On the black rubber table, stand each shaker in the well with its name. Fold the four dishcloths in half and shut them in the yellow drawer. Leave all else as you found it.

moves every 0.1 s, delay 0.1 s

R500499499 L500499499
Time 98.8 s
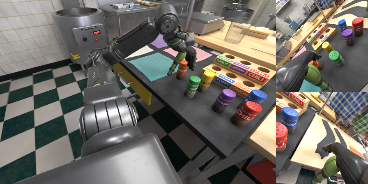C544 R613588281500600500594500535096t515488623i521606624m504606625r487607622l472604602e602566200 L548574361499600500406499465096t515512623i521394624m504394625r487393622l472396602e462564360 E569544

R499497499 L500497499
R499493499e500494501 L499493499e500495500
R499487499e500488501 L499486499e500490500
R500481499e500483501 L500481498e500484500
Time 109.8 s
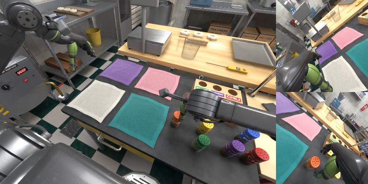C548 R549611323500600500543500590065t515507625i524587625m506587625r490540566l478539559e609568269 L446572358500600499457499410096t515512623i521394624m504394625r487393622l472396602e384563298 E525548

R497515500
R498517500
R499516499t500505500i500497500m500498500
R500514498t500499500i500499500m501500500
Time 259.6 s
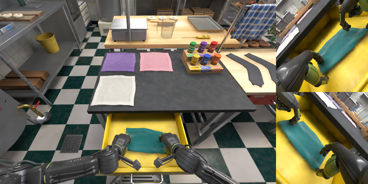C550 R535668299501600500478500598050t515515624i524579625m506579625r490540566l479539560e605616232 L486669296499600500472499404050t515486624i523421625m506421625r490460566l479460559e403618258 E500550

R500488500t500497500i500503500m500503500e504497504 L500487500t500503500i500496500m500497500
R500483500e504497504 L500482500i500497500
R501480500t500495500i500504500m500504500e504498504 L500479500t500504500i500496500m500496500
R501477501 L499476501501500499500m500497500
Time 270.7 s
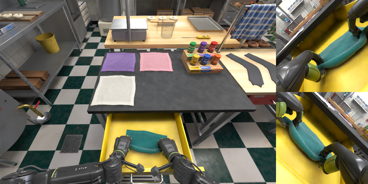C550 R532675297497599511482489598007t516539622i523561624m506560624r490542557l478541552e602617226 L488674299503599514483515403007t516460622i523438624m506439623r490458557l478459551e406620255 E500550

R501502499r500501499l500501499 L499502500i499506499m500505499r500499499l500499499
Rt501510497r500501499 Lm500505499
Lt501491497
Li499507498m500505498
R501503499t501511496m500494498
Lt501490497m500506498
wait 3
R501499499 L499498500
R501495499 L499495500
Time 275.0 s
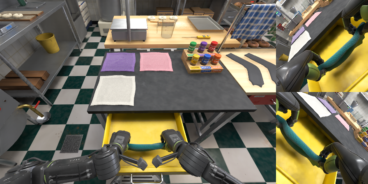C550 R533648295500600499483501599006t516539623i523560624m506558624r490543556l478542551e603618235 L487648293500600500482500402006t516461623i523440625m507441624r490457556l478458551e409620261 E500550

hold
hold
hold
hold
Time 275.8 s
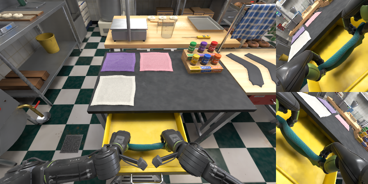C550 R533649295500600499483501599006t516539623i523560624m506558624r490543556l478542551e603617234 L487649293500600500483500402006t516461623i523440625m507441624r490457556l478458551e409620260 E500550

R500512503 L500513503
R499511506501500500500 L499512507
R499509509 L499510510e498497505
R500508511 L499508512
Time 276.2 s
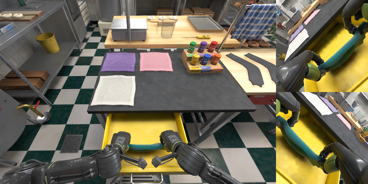C550 R533654297500600500482500598006t516539623i523560624m506558624r490543556l478542551e603617235 L487655295500600500483500401006t516461623i523440625m507441624r490457556l478458551e408620260 E500550

R500508513 L500508512
R500508513 L500508512
R500508512 L499508512
R500507512501500500500 L499507512501499500500
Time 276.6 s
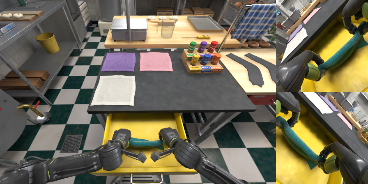C550 R533658302500600500482500598006t516539623i523560624m506558624r490543556l478542551e602618237 L487659300500600500483500401006t516461623i523440625m507441624r490457556l478458551e408619262 E500550

R500507512502500501500 L499507512502499500500
R501507512503501501500 L499507512503500500500
R501506513503501500500 L499506512503500500500
R500506513503501500500 L499506513503499499500
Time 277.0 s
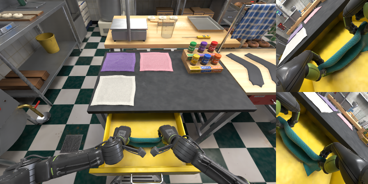C550 R533661308500600503483497598006t516539623i523560624m506558624r490543556l478542551e600619238 L487662306500600503484502401006t516461623i523440625m507441624r490457556l478458551e408619262 E500550

R500507512503501500500 L499507513503499499500
R500507512503500501500 L499507512503499500500i499508497
R500507512503500501500 L499507512503500500500e500498504
R501507512 L499507512e500497506
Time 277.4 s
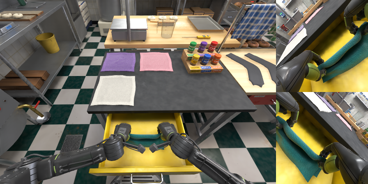C550 R533664314499600507483493598006t516539622i523560624m506559624r490543556l478542551e599620240 L487665311500600507485507401006t516461623i523440625m507441624r490457556l478458551e409619263 E500550

R500506513501501500500 L499506513501500500500
R500506513m500494498 L499506513
R500507512 L498507512
R500507511 L499507511
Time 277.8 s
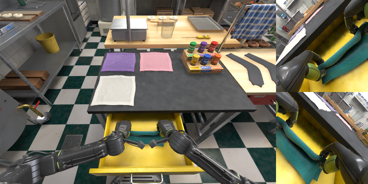C550 R533668319499600508484492598005t516539622i523560624m506558624r490543556l478542551e597621242 L487669317501600508485508401005t516461623i524440625m507441625r490457556l478458551e409619265 E500550

R500506510i499494498 L499506510
R501504509 L499504509
R501503507 L500503507
R500502504 L500502504
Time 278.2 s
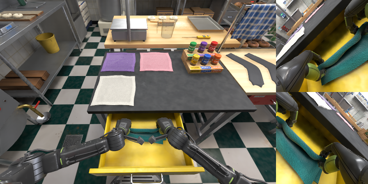C550 R533670324499600508484492598005t516539623i523560624m506558624r490543556l478542551e596622245 L487671321501600508485508401005t516461623i524440625m507441625r490457556l478458551e411619267 E500550

hold
R500499499
hold
hold
R501498499t500507498i500495499m500496498r500499502l500499501 L499498499t500492497i499506498m499505498r500501502l500501501
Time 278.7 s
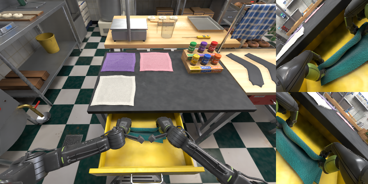C550 R533671324499600508484492598005t516539623i523560624m506558624r490543556l478542551e595622245 L487672322501600508485508401005t516461623i524440625m507441625r490457556l478458551e411619267 E500550

R501496500t499496500i501503500m500504500r500498506l500499503e504498503 L499496499501500499500t500503501i500499500m500498500r500501504l501501503
R500495500501500500500t499488502i501507501m500509501l501497506 L499496500t499513501i500493500m500492500r500503507l501502507
R500495500t499488502l501498507 L499496500t499512501i500495500m500494500r500502507l501501504
R500496499t499487502i500508501m500509501r500500502 L500494499t499515501i500491500m500491501r500501505
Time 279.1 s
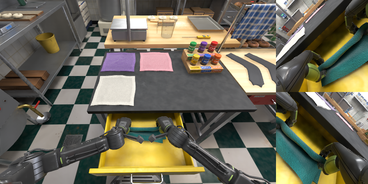C550 R533669324499600509484491598022t515529624i524566625m507566625r490541562l479539557e596621246 L487671322501600509485509402021t515470624i524435625m506434625r490460563l479460556e410618267 E500550

R501495499t500493500i500505500m500505500r500500502 L500494499t500507500i500495500m500495500l500500502
R501495500t500495500i500504500m500504500r500500502 L500495499t500505500i500495500m500495500r500500502
R500495500i500503500m500503500r500500502 L500495499t500503500i500496500m500496500
R500495499t500497500i500503500m500503500r500500502 L499495500l500500501
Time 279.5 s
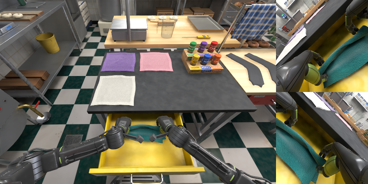C550 R533668324499600509484491598035t515522625i524572625m507572625r490541564l479539559e597621246 L487669322501600509485509402036t515479624i524428625m506428625r490460566l478460558e409618267 E500550

R501495499t500497500i500504500m500503500r500500502 L499495500t500503500i500497500m500497500
R501495499 L499495499
R500495500 L499496499l501501501
Rm500501500 L499497500
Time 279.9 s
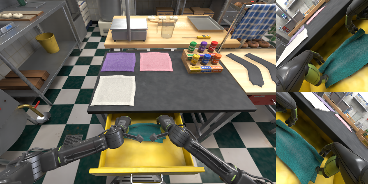C550 R534666324499600509484491598041t515519625i524575625m507575625r490540566l479539559e597621246 L486667322501600509485509402041t515481624i524425625m506425625r490460566l479461559e409618267 E500550

hold
hold
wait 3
R500499498 L500499498
hold
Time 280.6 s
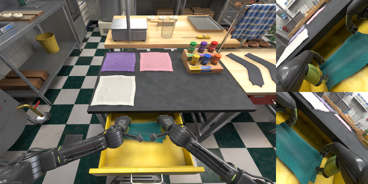C550 R534666324499600509484491598042t515519625i524576625m507575625r490541566l479539559e598621246 L486667322501600509485509402041t515481624i524425625m506425625r490460566l479461560e409618267 E500550

hold
hold
R500495497 L499495497
R500490494 L499489494e497497502
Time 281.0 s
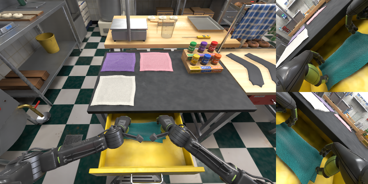C550 R534666324499600509484491598042t515519625i524576625m507575625r490541566l479539559e598621246 L486666322501600509485509402041t515481624i524425625m506425625r490460566l479461560e409617267 E500550

R501485491 L499485491e496497502
R501482490 L499482490e496497501
R502480490499500500500 L498480490
R502478491t500497500i500502500m500502500 L498477491t500503500i500497500m500497500
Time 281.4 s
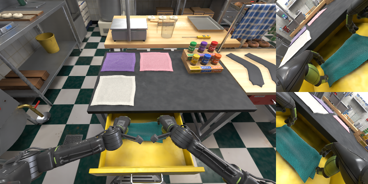C550 R534659321499600509484491598042t515519625i524576625m507576625r490541566l479539559e600619245 L486660318502600509485509402041t515481624i524425625m506425625r490460566l479461560e407616267 E500550

R501476494498500500500 L498476494498500501500
R500475497t500495500i500504500m500504500 L497474497497499501500t500505500i500496500m500496500
R500474499497501499500t500497500 L497474499497499500500t500503500
R500474500497501499500t500496500i500504500m500504500 L497474500497499500500t500504500i500496500m500496500
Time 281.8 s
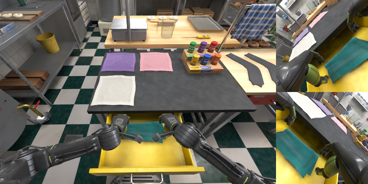C550 R535649318499600507484493599049t515515625i524579625m507579626r490541566l479539559e601619248 L484649316501600506486506401049t515485624i524421625m506421625r490460566l479461560e406615270 E500550

R499475500497500499500 L497475500
R499477500497500500500t500497500i500503500m500503500e498498517 L498477499498500501500t500503500i500497500m500497500e502494513
R500479500e498497515 L498480500497500501500
R500482500498501499500t500497500i500502500m500502500e497499514 L498483500t500502500i500498500m500498500
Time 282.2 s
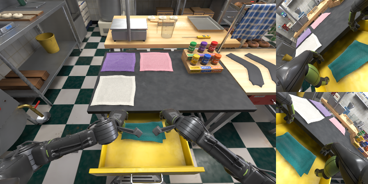C550 R535639318499600502485498599056t515511625i524582625m507582625r490541566l479539559e600618255 L483639316500600503486503401056t515489624i524418625m507417625r490460566l479461560e407613275 E500550

R500485500 L498485499498499500500
R499488499499500500500 L499487499
R500492499499500500500 L499492499
hold
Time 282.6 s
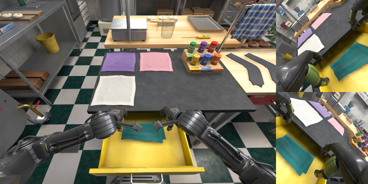C550 R535633318500600500486500599060t514509625i524584625m507584625r490541566l479539559e598618258 L483634316500600500487500401059t514490624i524416625m507416625r490460566l479461560e408612277 E500550

hold
hold
R494496507t501499500i500502500m500502500 L495496507t501502500i500498500m500498500
R488493516501500500500t501497500i500504500m500504500 L489492516t501504500i500496500m500496500
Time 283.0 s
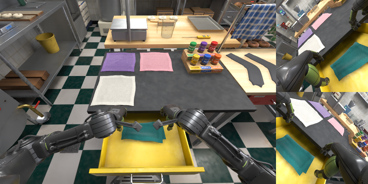C550 R535633319500600500486500599060t514509625i524584625m507584625r490541566l479539559e597618260 L482634316500600500487500401059t515490624i524416625m507416625r490460566l479461560e407611277 E500550

R484490522501501500500 L483489522t500504500
R482489526t500496500i500504500m500504500 L481488525t500505500i500496500m500496500
R480487527501501500500 L480487527501499499500
R480487527t500496500i500504500m500504500 L480487528t500504500i500496500m500496500
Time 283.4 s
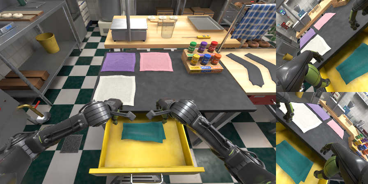C550 R528629329500600500487500599068t515505625i524589625m507589625r490541566l479539559e587619272 L475629326500600500487500401069t515495624i524411625m507411625r490460566l479461560e402606279 E500550

R480488527 L480488527
R479490528501501500500t500497500m499503500 L480490528501500500500t500502500
R479494529 L480494529
R478498529i500501500m500501500 L481496529t500501500i500499500m500499500e491488504
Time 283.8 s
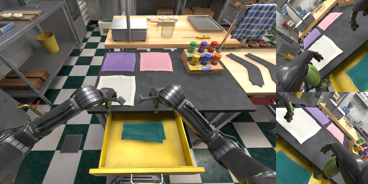C550 R518625341500600501488499599075t515502625i524592625m506592625r490541566l479539559e576616283 L467625339500600501488501401075t515498624i524408625m507408625r490460566l479461560e398601280 E500550

R478499528t500499500 L481498528t500501500
R478499528t500499500i500502500m500501500e485486522 L481499528t500501500i500498500m500499500
R478499528e492479525 L482500528t500501500
R479500528501500501500t500499500m500501500e489480523 L482499529t500501500m500499500
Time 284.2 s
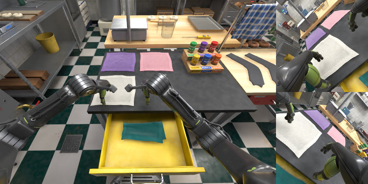C550 R509625354501600501488499599078t515500625i524593626m506593625r490541566l479539559e569610293 L458625352500600501488501401077t515499624i524407625m507407625r490460566l479461560e396596282 E500550

R479500528m500501500e482485518 L482499529t500501500
R479500528t500499500i499501500m500501500 L482499528t500501500i500499500m500498500
R478499528m500501500 L482499528
R478499528t500499500i500501500m500501500 L482499528t500501500
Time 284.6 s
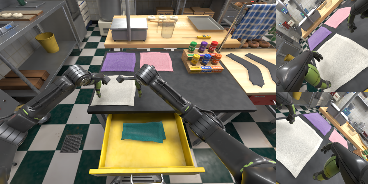C550 R499625367500600501487499599080t515499625i524594626m506594625r490541566l479539559e560603300 L450626365500600501487501401080t515501624i524406625m507406625r490460566l479461560e397594285 E500550

R480500526 L484501526
R483503523 L486502523
R489508516e488488508 L490508516
R494513508e497491506 L495512508
